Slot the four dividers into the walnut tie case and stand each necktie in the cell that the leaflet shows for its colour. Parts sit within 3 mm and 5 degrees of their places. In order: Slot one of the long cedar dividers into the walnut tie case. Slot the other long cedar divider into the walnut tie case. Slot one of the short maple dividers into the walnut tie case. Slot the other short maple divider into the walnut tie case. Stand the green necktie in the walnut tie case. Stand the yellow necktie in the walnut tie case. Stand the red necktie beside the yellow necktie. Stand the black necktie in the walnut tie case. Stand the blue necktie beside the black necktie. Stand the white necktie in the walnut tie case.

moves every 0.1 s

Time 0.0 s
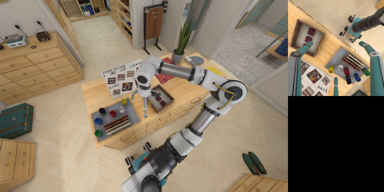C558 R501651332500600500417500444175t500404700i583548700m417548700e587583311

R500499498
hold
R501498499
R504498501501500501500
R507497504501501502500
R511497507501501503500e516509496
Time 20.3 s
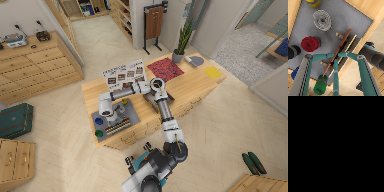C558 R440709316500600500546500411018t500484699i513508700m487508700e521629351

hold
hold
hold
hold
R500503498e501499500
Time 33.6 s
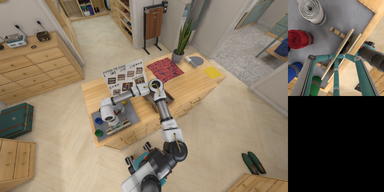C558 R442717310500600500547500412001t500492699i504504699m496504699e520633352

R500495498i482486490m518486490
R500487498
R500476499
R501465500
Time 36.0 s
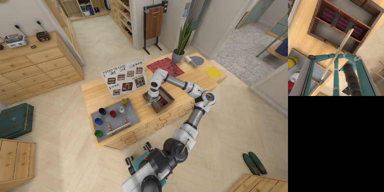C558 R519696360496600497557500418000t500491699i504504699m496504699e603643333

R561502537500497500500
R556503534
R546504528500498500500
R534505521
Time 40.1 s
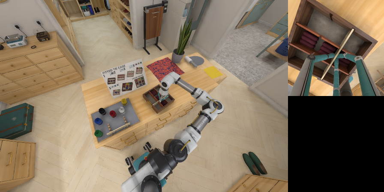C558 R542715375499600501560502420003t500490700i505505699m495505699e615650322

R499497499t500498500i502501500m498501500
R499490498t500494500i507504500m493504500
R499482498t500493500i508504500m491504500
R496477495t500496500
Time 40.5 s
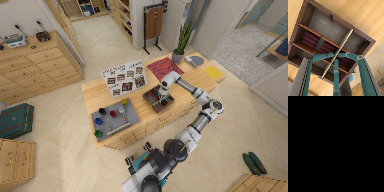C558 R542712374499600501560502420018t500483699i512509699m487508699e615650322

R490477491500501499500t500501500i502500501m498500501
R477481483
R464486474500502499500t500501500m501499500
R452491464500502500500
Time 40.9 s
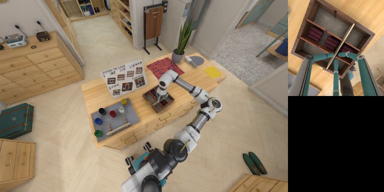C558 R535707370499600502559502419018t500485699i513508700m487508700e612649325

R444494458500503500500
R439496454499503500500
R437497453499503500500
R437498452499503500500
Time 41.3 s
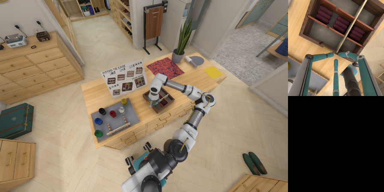C558 R517706356500600501557501418018t500485699i513508700m487508699e603646333

R437498452499503500500
R437499452499503500500
R437499452500503500500e447467528
R437499452500503501500e441464525
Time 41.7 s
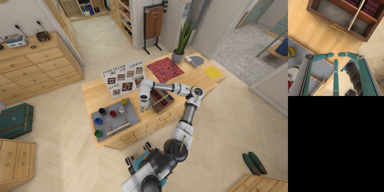C558 R497706342500600501554501416018t500485699i513508700m487508699e587643344

R438498452500503501500e437464522
R438499452499503501500
R438499453499503500500
R437499453499503500500
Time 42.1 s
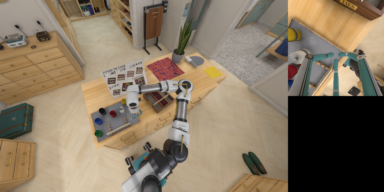C558 R479706328500600501551501414018t500485699i513508700m487508699e566633351

R438499452499503500500
R437501452499503501500e422488504
R438502453500503501500e423489499
R441503455500503501500
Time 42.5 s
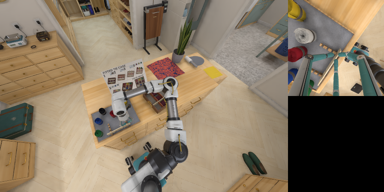C558 R460706314501600500549500413018t500485699i513508700m487508699e541628353

R447504459500503501500
R459505468
R470506477
R482505486
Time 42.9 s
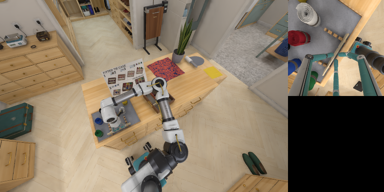C558 R448708305500600500547500412018t500485699i513508700m487508699e524627351

R491504492
R496502495
hold
R499500498
hold
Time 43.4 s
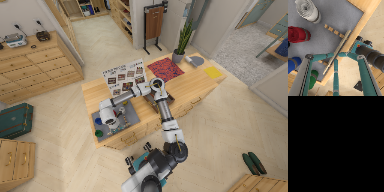C558 R446709303500600500547500412018t500485699i513508700m487508699e521628351

hold
R500503498
R500507498
R500512497
R500513498t500503500i497498500m502499500
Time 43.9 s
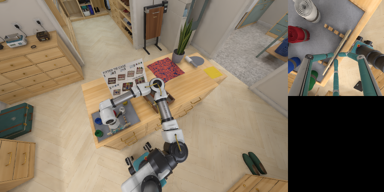C558 R446711303500600500547500411018t500485699i513508700m487508699e520629351

R499512498t500505500i495497500m504498500
R500510499t500505500i495497500m504498500
R500507499t500505500i495497500m504498500
R500505499t500501500i495497500m504497500
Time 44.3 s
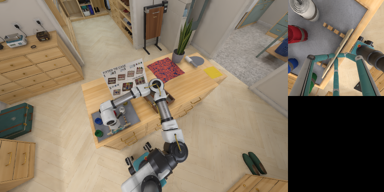C558 R446714303500600500547500412007t500490700i508505700m491506699e520631351

Ri495496499m504497500
Rt500505499i496496498m502498499
Rt500512496i491493495m508494496
Rt500518493i484489491m516490492
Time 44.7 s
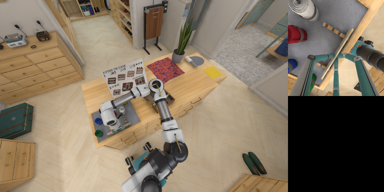C558 R446715303500600500547500411003t500490700i504504699m494504699e520631351

Rt500518492i482487490m518488491
Rm517488491
R500498498t500516494
R500491498i484486491
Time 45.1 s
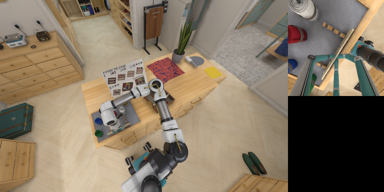C558 R446715303500600500547500412001t500492699i503504699m495504698e520631351

R500482498
R501470499
R503462501
R509461508i484486491m515487492
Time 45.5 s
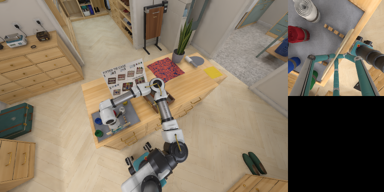C558 R446708303500600500547500412001t500492699i504504699m495504698e521628351

R517465516e530486503
R527472526499499500500e544493505
R536477535499498500500e557497507
R544483543i485485492
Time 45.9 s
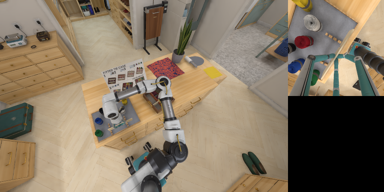C558 R453700311499600500547500412001t500491699i503504699m495504698e532625352

R550488548500497500500
R553491551500497500500
R554494552500497501500
R554496552500497500500
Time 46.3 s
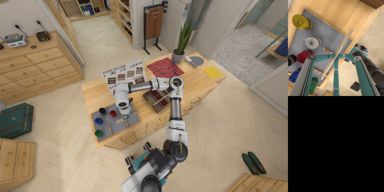C558 R466697324499600499550500413001t500491699i504504699m495504698e553628353

R554498552500497500500e570516489
R554499552500497500500e567516486
R554499552500497500500i486484491m514486492e563515483
R555499552500497500500
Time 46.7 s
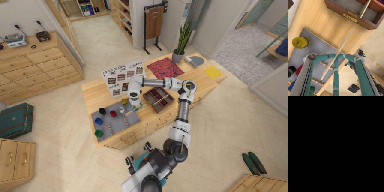C558 R482696340498600498552500415001t500491699i504504699m495504698e574633349

R555499553500497500500
R555499553
R555499553500498500500
R554499552500497500500
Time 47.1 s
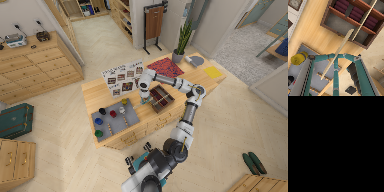C558 R501696359497600497555499416001t500491699i504503699m495503698e588638343

R554499552500497500500
R554500552500497500500e529509483
R554501552500497500500t500518493i487484492e524507484
R551503549e519505486
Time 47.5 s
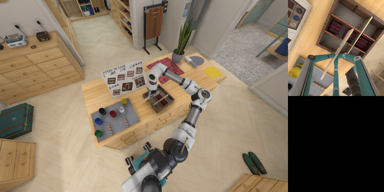C558 R517696375496600496558499418001t500491699i504503699m495503698e597641338

R546504543501498501500
R535505533501498500500
R526505523
R515505514
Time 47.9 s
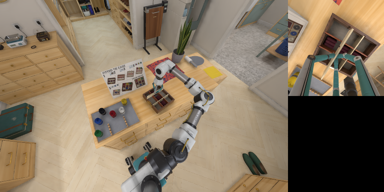C558 R529698387496600496559500420001t500491699i504503699m495503698e600642335

R508504507
hold
hold
Ri488484493m513487493
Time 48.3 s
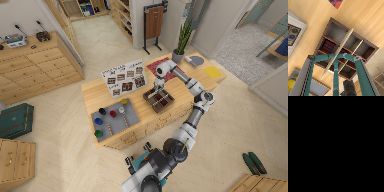C558 R531700390496600497560500420001t500491699i504503699m495503698e601643335

hold
hold
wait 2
R499502498
R499506498501499501500
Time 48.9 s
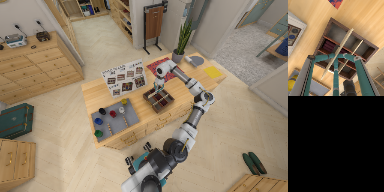C558 R531700390496600497560500420001t500491699i504503699m495503698e601643335

R499510498
R499510498
R500509498i489483492m512487493
R500508499501500500500
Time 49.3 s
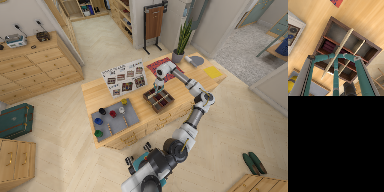C558 R531703390495600498560501420001t500491699i504503699m495503698e602644334

R500506499501500499500
R500504499
R499504498502500498500
R498504497503500497500
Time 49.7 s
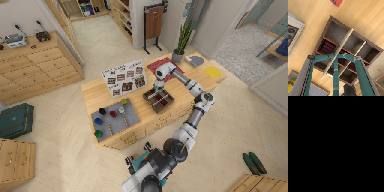C558 R531705390496600498560501420001t500490699i504503699m495503698e602644334

R498506497503500497500
R498509497502500497500
R498513497i490483493m511487494
R498517498
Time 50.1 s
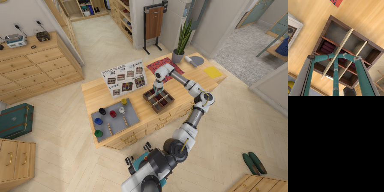C558 R531708390500600501560501420001t500490699i504503699m495503698e602645335

R499518498
R500517498
R500513498
R500509498
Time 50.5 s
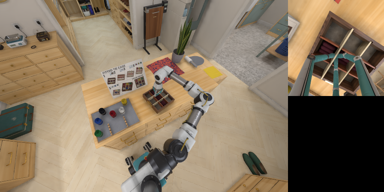C558 R531714389500600501560501420001t500490699i504502699m495503698e602646335

hold
R499501499
hold
Rt500519492i490484493m510486493
hold
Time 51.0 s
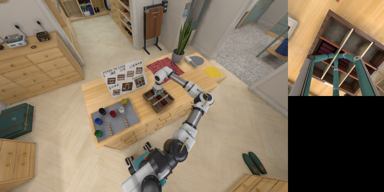C558 R531715390500600501560501420001t500490699i504503699m495503698e602646335

hold
Rt500510497i495492497m505493497
Rt500500501i500500501m500500501
R500498499t500499500i501500500m499500500
Rt500499500i501500500m499500500
Rt500498499i502501499m498500499
R500498498t500497500i503501500m497501500
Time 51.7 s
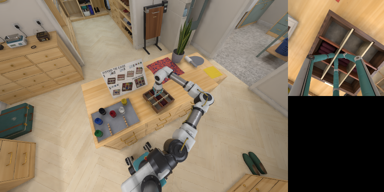C558 R531715390500600501560501420005t500488699i505504699m493504698e602646335

R500495498t500494500i509504500m494503500
R499490498i509504501m494503501
R499484498t500491501i512506501m491505501
R498478498t500489500i510506500m489506500
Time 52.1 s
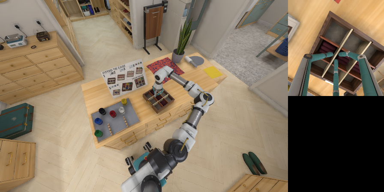C558 R531712389500600501560501420026t500479700i517510700m484509699e602646335

R495473495t500486500i512507500m487508500
R489471491t500485500i513508500m486508500
R479472483t500487500i512507500m487508500
R469475475t500493500e488490509
